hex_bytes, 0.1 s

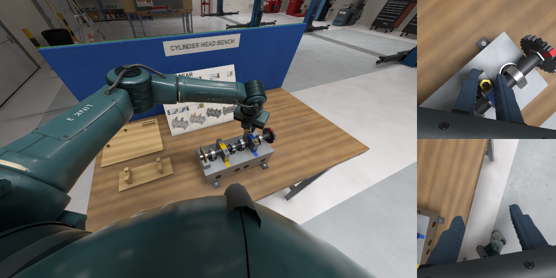R 472 176 190, 20 95 25, 76 1 -65, 58. L 167 400 411, 21 92 32, 85 -1 -53, 21. Base. Head 10 49. Camera 565, 0 75 66, 100 0 0

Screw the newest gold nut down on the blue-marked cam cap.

80080080080080080077D7F37FF8028967515E0CF2800800800800800
